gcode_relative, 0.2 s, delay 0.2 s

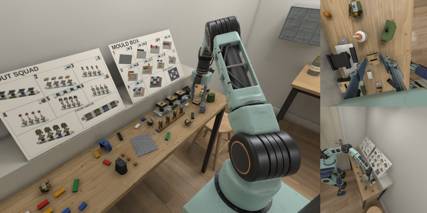R 503 -392 28, 1 1 -100, -98 -21 -1, 54. Base. Camera -9 336 635, 60 -51 -61, -64 -77 1

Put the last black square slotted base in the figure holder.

G91 G1 X0.9 Y-0.1 Z-0.3 A0.0 B0.0 C0.0 S30.6
